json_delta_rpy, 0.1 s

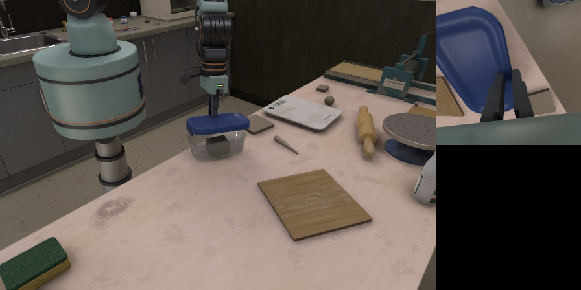R 321 -443 82, -7 -9 -99, -7 99 -9, 10. Camera 105 -1174 479, 25 81 -53, 95 -30 -1

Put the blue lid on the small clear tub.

{"arm": {"position": {"x": -0.1, "y": -0.1, "z": -6.5}, "grip": 0.00}}
